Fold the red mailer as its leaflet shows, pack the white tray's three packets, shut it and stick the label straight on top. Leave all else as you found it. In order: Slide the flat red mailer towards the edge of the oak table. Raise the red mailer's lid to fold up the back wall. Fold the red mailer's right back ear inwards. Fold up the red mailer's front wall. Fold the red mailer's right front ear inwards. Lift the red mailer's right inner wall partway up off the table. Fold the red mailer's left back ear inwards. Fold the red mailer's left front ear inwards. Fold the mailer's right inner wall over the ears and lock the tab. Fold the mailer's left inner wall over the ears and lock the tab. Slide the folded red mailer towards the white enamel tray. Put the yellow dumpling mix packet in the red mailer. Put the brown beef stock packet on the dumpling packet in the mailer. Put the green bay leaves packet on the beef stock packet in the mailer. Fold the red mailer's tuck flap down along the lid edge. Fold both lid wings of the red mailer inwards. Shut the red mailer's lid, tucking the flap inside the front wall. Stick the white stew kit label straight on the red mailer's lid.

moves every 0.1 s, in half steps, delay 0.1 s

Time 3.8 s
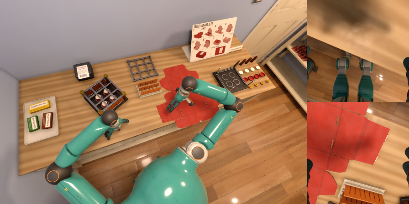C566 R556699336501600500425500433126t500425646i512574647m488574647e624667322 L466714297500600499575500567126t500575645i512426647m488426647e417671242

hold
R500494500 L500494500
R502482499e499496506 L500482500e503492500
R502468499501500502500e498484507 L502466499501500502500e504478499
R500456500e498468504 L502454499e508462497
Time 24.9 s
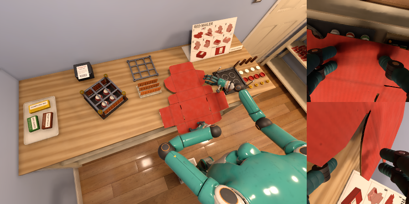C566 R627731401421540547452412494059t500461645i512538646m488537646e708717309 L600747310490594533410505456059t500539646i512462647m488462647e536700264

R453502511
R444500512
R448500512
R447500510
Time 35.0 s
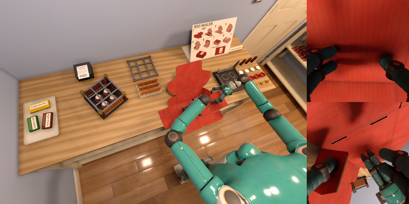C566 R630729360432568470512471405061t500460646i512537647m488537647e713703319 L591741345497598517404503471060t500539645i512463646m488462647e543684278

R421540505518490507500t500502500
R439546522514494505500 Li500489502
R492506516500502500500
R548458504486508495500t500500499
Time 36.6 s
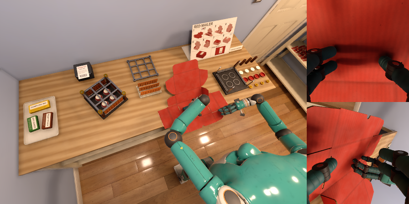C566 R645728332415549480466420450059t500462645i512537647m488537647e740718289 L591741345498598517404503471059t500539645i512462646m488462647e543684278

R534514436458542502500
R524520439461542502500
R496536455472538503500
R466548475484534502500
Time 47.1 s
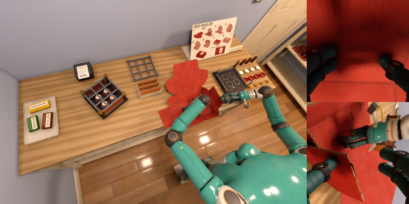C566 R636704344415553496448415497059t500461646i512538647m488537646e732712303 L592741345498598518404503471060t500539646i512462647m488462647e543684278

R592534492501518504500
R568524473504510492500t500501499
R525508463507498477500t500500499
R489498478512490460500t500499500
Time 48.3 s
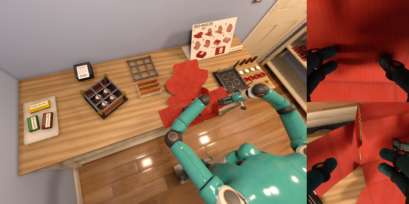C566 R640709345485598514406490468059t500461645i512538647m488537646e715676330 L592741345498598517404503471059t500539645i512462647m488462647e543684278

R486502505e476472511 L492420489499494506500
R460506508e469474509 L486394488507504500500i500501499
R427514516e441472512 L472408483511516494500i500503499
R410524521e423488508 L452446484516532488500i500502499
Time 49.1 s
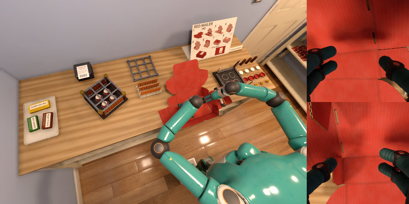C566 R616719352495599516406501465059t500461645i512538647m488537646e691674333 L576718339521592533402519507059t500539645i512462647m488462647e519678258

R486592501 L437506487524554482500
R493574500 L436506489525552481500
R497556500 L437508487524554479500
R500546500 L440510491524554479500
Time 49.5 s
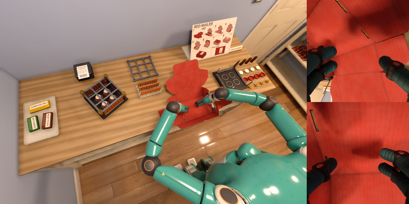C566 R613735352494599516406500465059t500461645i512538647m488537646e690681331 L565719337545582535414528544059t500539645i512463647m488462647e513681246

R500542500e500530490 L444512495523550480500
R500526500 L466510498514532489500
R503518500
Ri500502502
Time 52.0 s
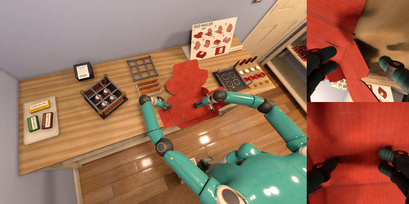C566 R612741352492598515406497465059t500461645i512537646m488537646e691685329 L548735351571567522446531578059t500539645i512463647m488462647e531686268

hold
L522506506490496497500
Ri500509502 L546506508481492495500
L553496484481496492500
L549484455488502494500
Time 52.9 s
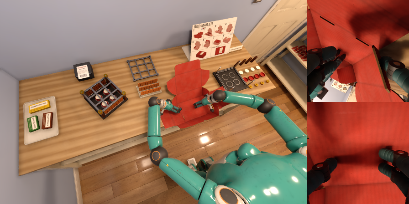C566 R613741352492598515406498465059t500461645i512537646m488537646e691685329 L567729341572567517447538576061t500541646i512463647m488462647e523691256

Ri500510502 L578506523523512507500t500498500
L569524541522512506500
L550542552516510505500t500498500
L527546552511506504500
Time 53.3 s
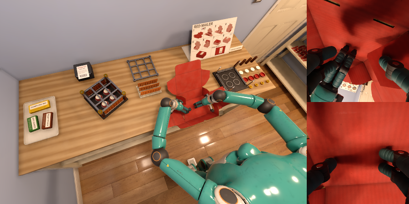C566 R613741352492598515406498465059t500461645i512537646m488537646e691685329 L583732346571567522452522585059t500538646i512463647m488462647e530696261

L493504513500498500500
L459454473488492494500
L442444461478488491500t500502500
L442460467472484489500
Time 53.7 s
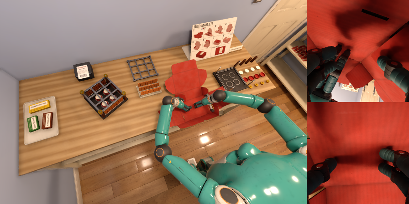C566 R613741352492598515406497465060t500461645i512538646m488537646e691685329 L581731348571567522451523584057t500537646i512463647m488462647e529695261

L451476469468474484500e469484469
L462484466464464480500t500501500e465492454
L470490460463458478500
L475492461463454478500
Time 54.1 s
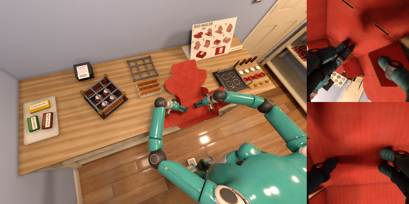C566 R613741352492598515406497465060t500461645i512538646m488537646e691685329 L571724340574564520441548565059t500538646i512463647m488462647e521691253

L478494461463454478500
Ri500510502 L478494461463454478500
L480494460463454478500
L478496459463454478500
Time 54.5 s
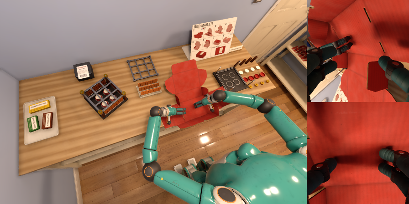C566 R613741352492598515406497465060t500461645i512538646m488537646e691685329 L565722330575559531434573519059t500538646i512463647m488462647e513691236

L482502453466454478500e474480427
L487508447469458479500
L496520435477466480500
L507536427487472483500
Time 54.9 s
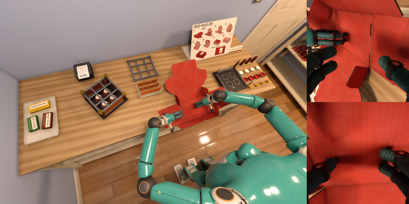C566 R613741352492598515406498465060t500461645i512538646m488537646e691685329 L562722319572556541447582480059t500538646i512463647m488462647e508687218

L525550423496480485500
L540556434503488490500e507514427
L553536484504496495500e507520487
L556506540500504497500e508526550
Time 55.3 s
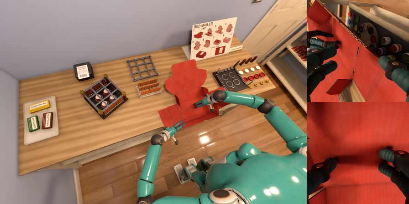C566 R613741352492598515406498465060t500461645i512538646m488537646e691685329 L566731305571551549458586471059t500539646i512463647m488462647e508689204

L535480572500516500500e508522587
L512462579500526500500e510514603
L521458574500532500500
L545468566500534500500
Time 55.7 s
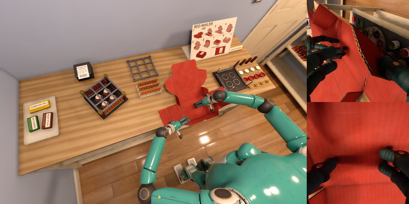C566 R613741352492598515406498465060t500461645i512538646m488537646e691685329 L575727318577550539455587477060t500540646i512463647m488462647e511694226

L568484549500534500500
L581504526500530500500t500498500
L581526501500518500500
L565534483
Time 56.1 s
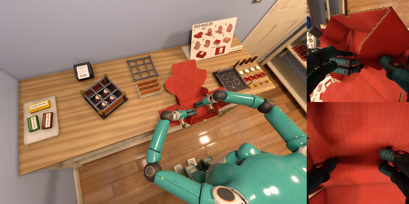C566 R613741352492598515406498465060t500461645i512538646m488537646e691685329 L589724326584550521451587488060t500540646i512463647m488462647e518697242

L504504492500496500500e496496491
L440470511499490498500e477472483
L404466506500480500500t500499499
L400484488497472500500t500504500i500496500m500496500
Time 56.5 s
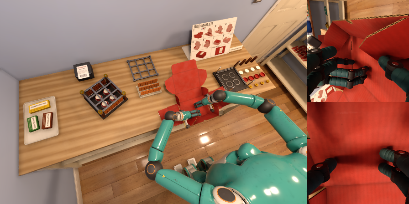C566 R613741352492598515406498465060t500461645i512538646m488537646e691685329 L591724325584550522451587488059t500538646i512463647m488462647e518696241

L418490485491472494500t500513500i500488500m500488500
L443496491480478487500t500521500i500480500m500480500
L468496507466478478500t500524500i500475500m500475500
L487494523454478470500t500523500i500478500m500476499
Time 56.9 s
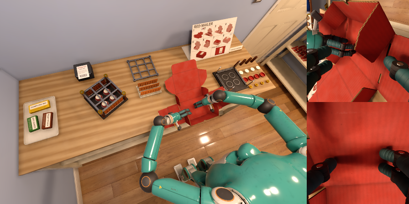C566 R613741352492598515406498465060t500461645i512538646m488537646e691685329 L572721323581549534461586468089t500554646i512448647m488448647e512692230

L500492530448480464500t500516500i500485500m500483499e509496538
L505492529446480466500t500508500i500490499
L505492529447480467500t500505500
Ri500510503 L506494531448480464500t500502500i500498500
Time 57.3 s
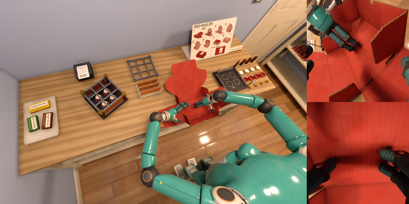C566 R613741352492598515406498465060t500461645i512538646m488537646e691685329 L572719328586541529486575435126t500573646i512428647m488427646e513692236

L504492532448480464500
L505492529449480466500
L505494529447480467500e510500523
L505494529447480467500
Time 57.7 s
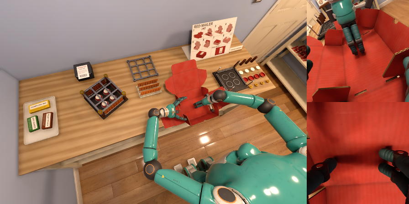C566 R613741352492598515406497465060t500461645i512537647m488537646e691685329 L574717335592528528516538409126t500575646i512426647m488426646e517693245

Ri500511502 L506492531448480464500e518516517
L505494529452480466500e520524510
Ri500511501 L503498518470488480500e512516503
Le504508499
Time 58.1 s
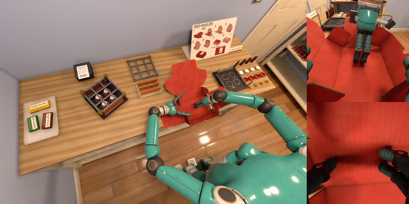C566 R613741352492598515406497465060t500461645i512538647m488537646e691685329 L576715341593518533534497406126t500575646i512426647m488426646e521696247

hold
hold
hold
Lt500505497i500495498m500495498
Lt500514492i500486493m500486493
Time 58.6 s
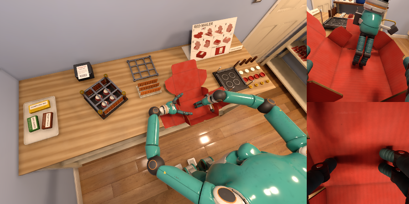C566 R613741352492598515406498465060t500461645i512538647m488537646e691685329 L576715341593517533534495406126t500575646i512426647m488426646e521697247

Lt500521484i500477486m500477486
Lt500521483i500477484m500477485
Lm500484488
Lt500508493
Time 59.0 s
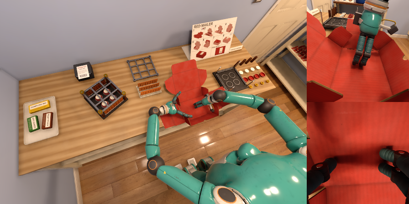C566 R613741352492598515406498465060t500461645i512538647m488537646e691685329 L576715341593517533534495406126t500594632i512406635m488406635e521697247

hold
hold
L514516515496500498500t500499500m500499500
L525530526493498498500t500499500m500499500
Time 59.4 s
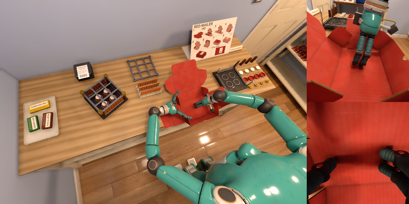C566 R613741352492598515406498465060t500461645i512538647m488537646e691685329 L576715341593517533534495406126t500602626i512398629m488398629e521697247

L523536523493498498500m500501500
L513534510
L508520497503500500500
L507504487504500502500t500500501m500500501
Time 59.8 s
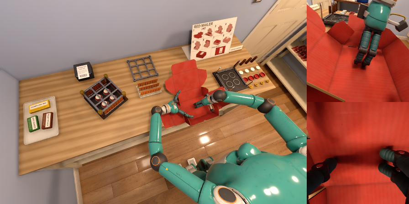C566 R613741352492598515406498465060t500461645i512538646m488537646e691685329 L580721345593517533535491407126t500601626i512398629m488399629e525700251

Ri500510502 L509500483504500502500i500501501m500498499
L511500482504500502500
L509500483503500500500
L509500483503500500500t500498502i500503502m500501500
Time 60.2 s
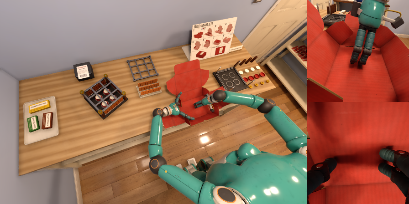C566 R613741352492598515406498465060t500461645i512538646m488537646e691685329 L583721341592518534535496406126t500601627i512399629m488397629e524701247

L506506485507502502500t500496502i500502501m500503502
L502510486511502504500t500495503i500502501m500504503
L498510491514500505500t500495504i500503502m500505504
L495510496512500503500t500495504i500504503m500505504
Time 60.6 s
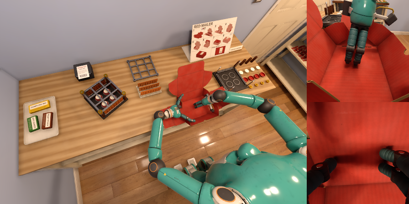C566 R613741352492598515406497465060t500461645i512538646m488537646e691685329 L584722337592518534534503406126t500596630i512401631m488400630e522703243

L493506500i500504503m500505504
L493506500t500495504i500504503m500505503
L493504500t500495504i500504503m500505504e494494499
L494504502t500494504i500505503m500506503
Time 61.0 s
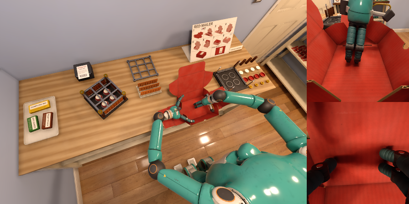C566 R613741352492598515406498465060t500461645i512538646m488537646e691685329 L583723337592517535534507406126t500592634i512406635m488405634e522703242

L494504502t500494504i500506503m500506504
L494504502t500493504i500506503m500507503
Lt500488507i500511505m500512506
Ri500509502 L495504504t500489506i500510504m500511505
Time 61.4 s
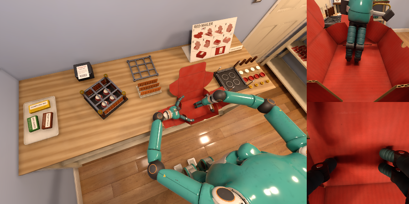C566 R613741352492598515406497465060t500461645i512538646m488537646e691685329 L582723337592517535534507406126t500586637i512412638m488410637e522703242

Lt500490505i500509504m500510505
Lt500491504i500507503m500509504
Lt500491504i500507503m500508504
Lt500486506i500512506m500514507
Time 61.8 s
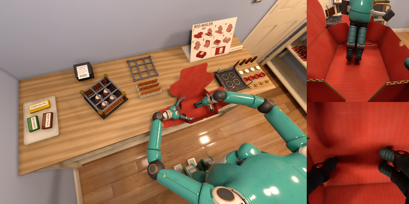C566 R613741352492598515406498465060t500461645i512538646m488537646e691685329 L582722337592517535534507406126t500573644i512424643m488422643e522703242

Lt500481507i500517508m500519508
L501506504t500482505i500516507m500518507
L501506504500500500500t500483501i500515504m500517504
Lt500488500i500511502m500512502
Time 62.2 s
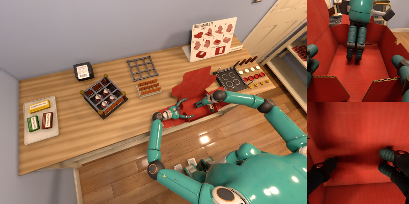C566 R613741352492598515406498465060t500461645i512538646m488537646e691685329 L582723337592517535534508406102t500556651i512438650m488437650e522703242

Lt500491499i500508500m500509501
L501504504t500492498i500508499m500509500
L501506504500500500500t500491497i500509498m500510499
Lt500489496i500510497m500513497
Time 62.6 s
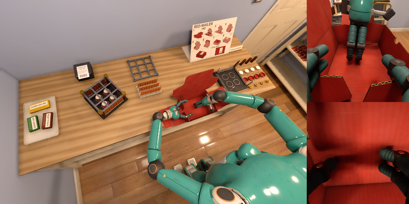C566 R613741352492598515406498465060t500461645i512538646m488537646e691685329 L582723337592518535534508406076t500543650i512451651m488448651e522703242

Lt500489496i500511497m500514497
Lt500496498i500505498m500507498
L498504504500500500500t500505500i500497499m500499499
R502510499 L499506506t500504500i500500499m500501499
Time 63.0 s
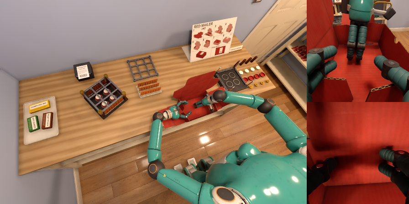C566 R613741352492598515406498465060t500461645i512538646m488537646e691685329 L582723337592518535534509406053t500532646i512463648m488462648e522703242

R505466496 Lt500513500i500493499m500493499
R508414494 L500506503500500500500t500506499i500499499m500499499
R513380497502502499500i500498499 Lt500514499i500491499m500490499
R524382499497502502500t500504500i500501498m500496500 L499508498502500499500t500508499i500497499m500495499
